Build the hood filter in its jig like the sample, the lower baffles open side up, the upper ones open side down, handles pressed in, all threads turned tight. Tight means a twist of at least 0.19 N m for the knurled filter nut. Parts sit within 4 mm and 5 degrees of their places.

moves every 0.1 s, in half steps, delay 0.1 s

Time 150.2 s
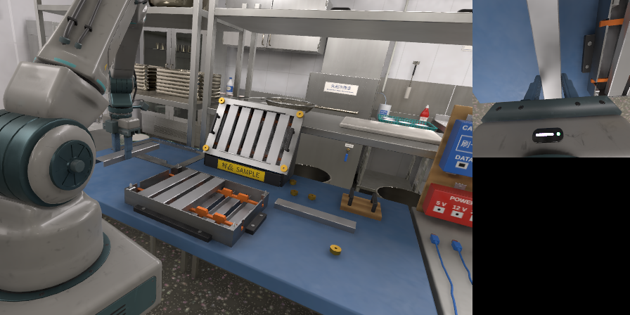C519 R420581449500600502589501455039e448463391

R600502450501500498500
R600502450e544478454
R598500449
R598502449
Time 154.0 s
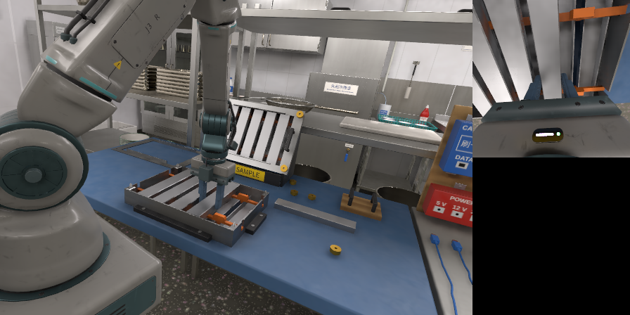C519 R492594410500600500589500455039e483460366

R500500500500500500504
hold
hold
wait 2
R500480500
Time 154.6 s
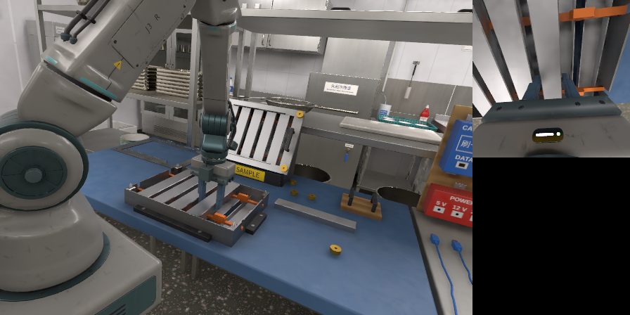C519 R492594410500600500589500455043e483460366

R503458499500502500500
R520438502500512500500
R538432506500524500500
R561454511500538500500
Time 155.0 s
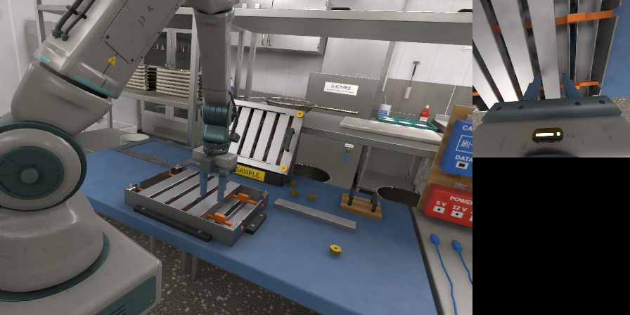C519 R494586411500600500588500452043e480456361

R578482514500550500506
R588498517501556503500
R589500515502556501500
R590500514500556500500
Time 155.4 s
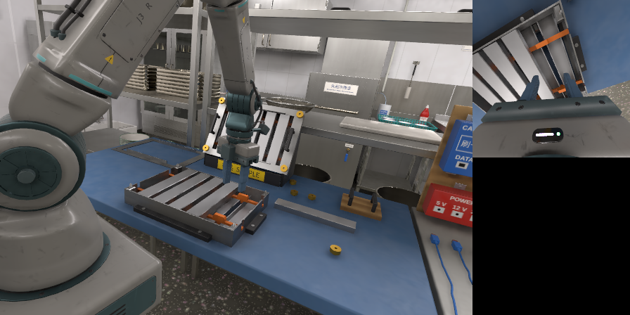C519 R509580414499600500566501425049e482457359

R588500517500556500500
R588500517500558500500
R587498514501556498500e534532518
R587498514501556498500
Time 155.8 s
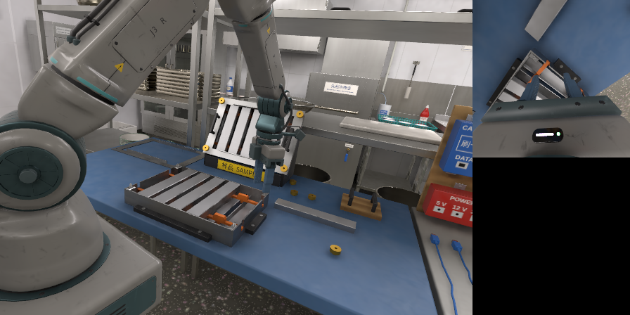C519 R528580417499600500528500404049e489463364

R587500514500556500500
R583500517500554500500
R581500516501552498500
R572500512501546498500
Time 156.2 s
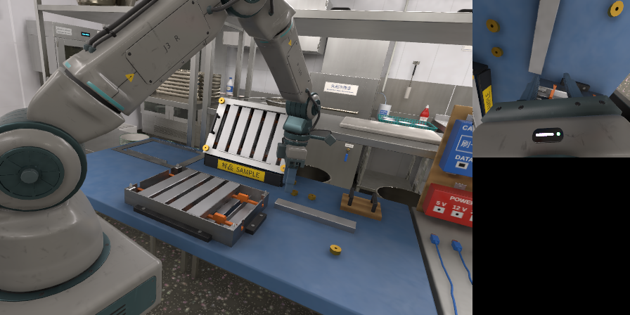C519 R547580421499600500486500401049e497472368

R557500510500538500500
R540500507500526500500
R523500504501514498500
R511498502501506498500
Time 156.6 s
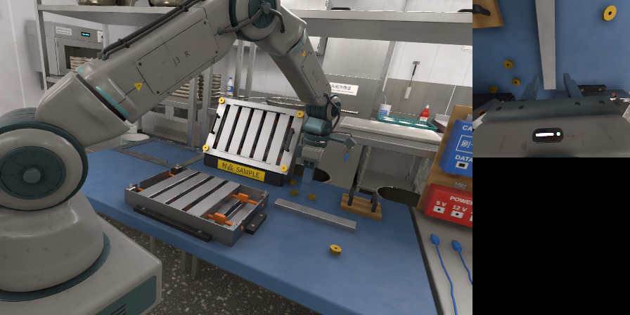C519 R560580423500600500459500409049e501479373

hold
hold
hold
R499518502
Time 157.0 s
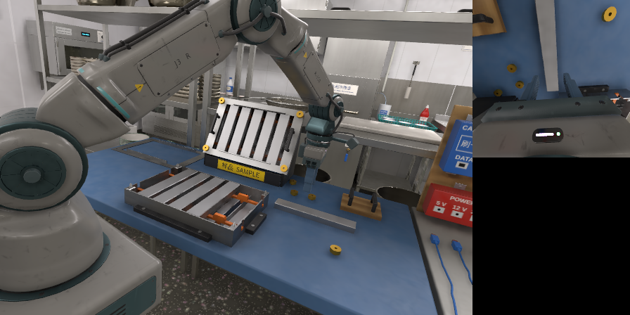C519 R561580423500600500456500410049e502480373

R499540502
R498562503498502499500
R498570503
R499568502500500500500
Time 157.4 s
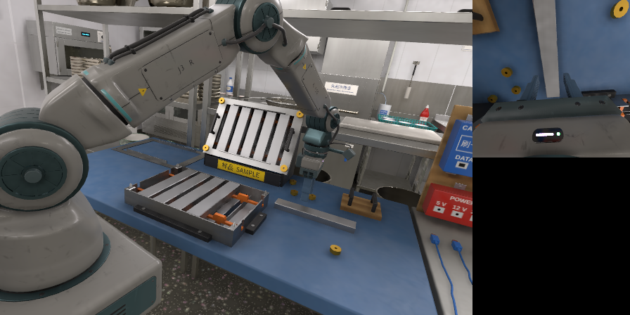C519 R561590424501600500456500410049e503483375

R502556501
R501538498
R500522500e510514499
R500510500
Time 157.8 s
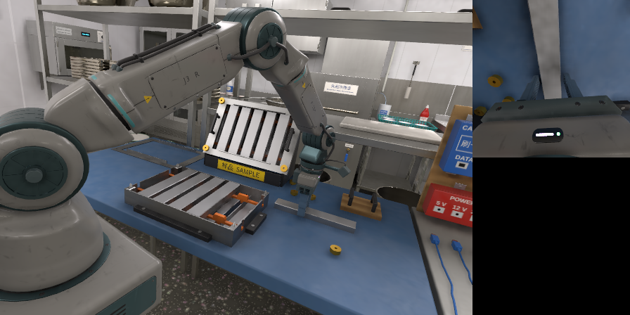C519 R561600424500600500456500410049e506489378

hold
hold
R499498502500500500460
R500500500500500500460
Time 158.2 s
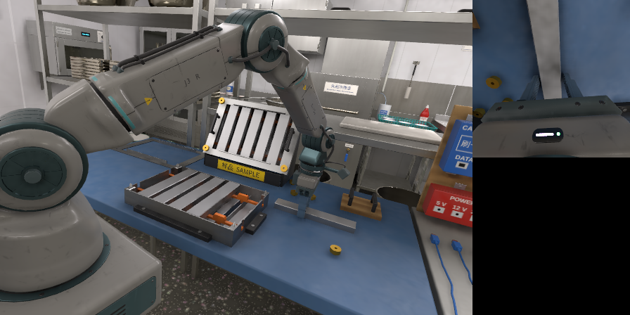C519 R561601424500600500456500410049e507490377

R500500500500500500461
hold
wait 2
R500476500
R498450499
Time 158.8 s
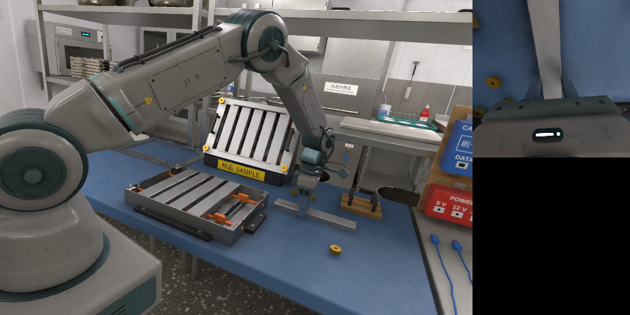C519 R561601424500600500456500410039e507490377

R495422497500496500500
R487408495500490500500
R465426489498472499500
R440456480499452497500
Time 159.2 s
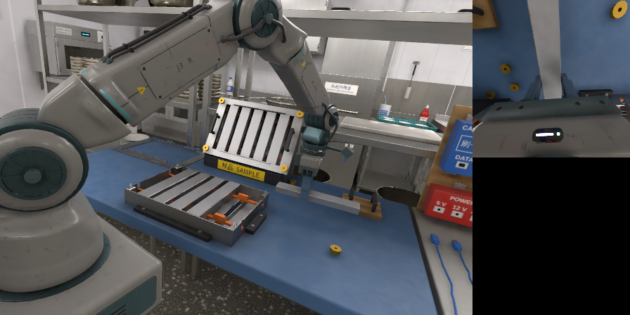C519 R559584423501600500461500408039e503482374

R428482476499444497500
R426496475501442498500
R426504475500442500500e479462464
R426504475498440499500e478466466
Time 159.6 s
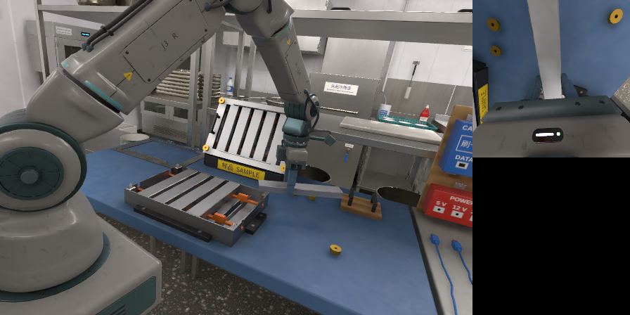C519 R543581418502600501503501400039e495470367

R426502475499440497500e476468470
R424502476501442498500
R424502476501442498500
R426504475499442497500
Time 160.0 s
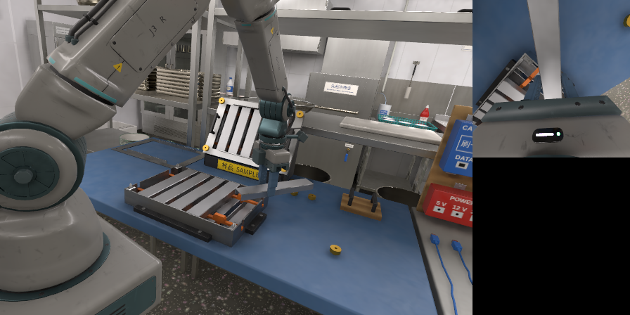C519 R527582413503600503546501411039e490462360

R427504478499442497500
R430502477500444500500
R438502479500450500500
R448502481501460498500
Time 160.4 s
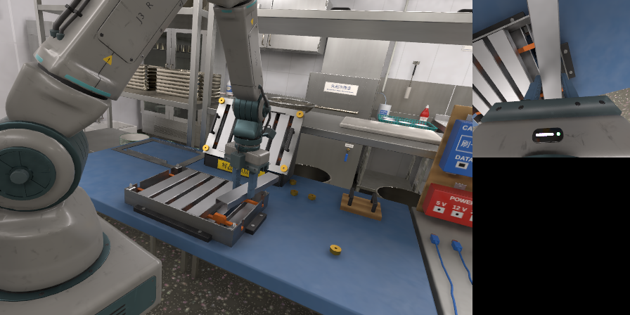C519 R511582407503600504579500439039e484457355

R465502489501472498500
R478500494500484500500
R490500497499492502500
hold
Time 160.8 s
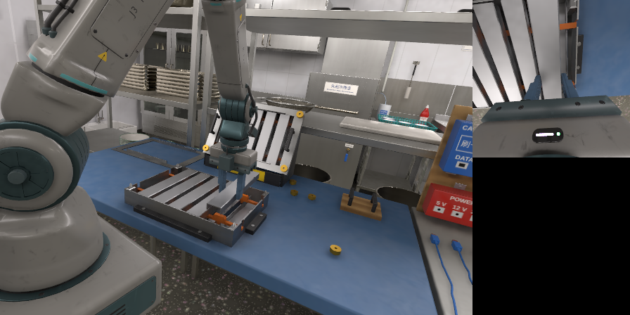C519 R505583405503600505589500455039e481455353

hold
hold
R499514502
R499528502
R500534500
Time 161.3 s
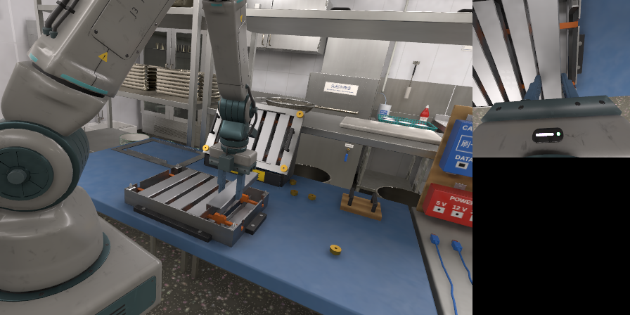C519 R504584405502600505589500455039e482455353

R499530497
R497520494
R495508492
R496506495497500501500
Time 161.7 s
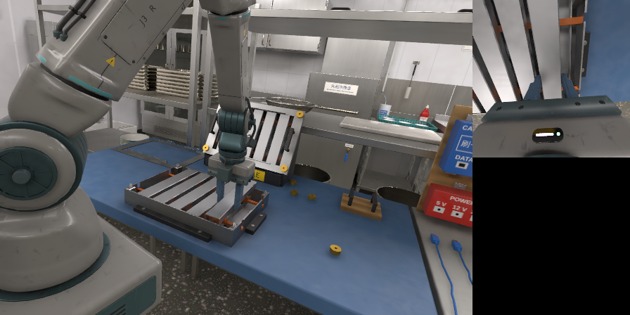C519 R504590405502600505589500455039e485458357

R499508497494500503500
R500512500494500503500
R500512500495500501500
R500512500
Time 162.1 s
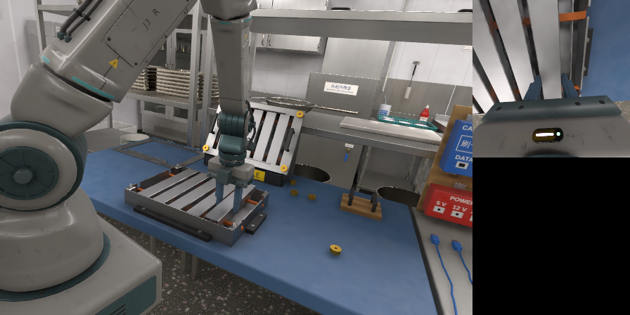C519 R504592404500600501589500455039e486459358

R501512503
R502508501
R500504500
hold
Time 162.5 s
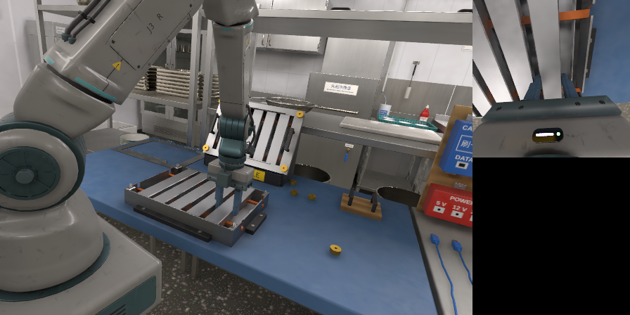C519 R504594404500600500590500455040e487461360

hold
R500500500500500500500
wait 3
R500500500500500500510
R500500500500500500504
hold
